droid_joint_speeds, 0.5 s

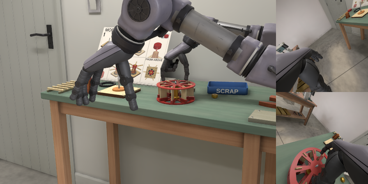R joints 5 20 97 28 -65 -14, 505 -357 909, 0 0 -100, 97 26 0, 49, tips 15 3 124, 24 90 126, 5 43 74, -11 40 66, -27 38 59. L joints 0 2 120 7 -83 -6, 456 264 989, 0 0 -100, -99 15 0, 96, tips 15 12 123, 26 -106 124, 5 -106 125, -16 -106 122, -40 -102 103. Torso joints 741. Base. Camera 121 875 1190, 39 -89 -25, -92 -39 -3

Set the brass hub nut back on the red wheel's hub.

[-0.41, 0.37, 0.35, 0.28, 0.14, 0.12, 0.49, 0.000, 0.000, 0.000, 0.000, 0.000, 0.000, 0.000, 0.000, 0.000, 0.000, 0.000, 0.000, 0.000, 0.000, 0.000, 0.00, 0.00, 0.00, 0.00, 0.00, 0.00, 0.00, 0.000, 0.000, 0.000, 0.000, 0.000, 0.000, 0.000, 0.000, 0.000, 0.000, 0.000, 0.000, 0.000, 0.000, 0.000, 0.000, 0.000, 0.000, 0.000]
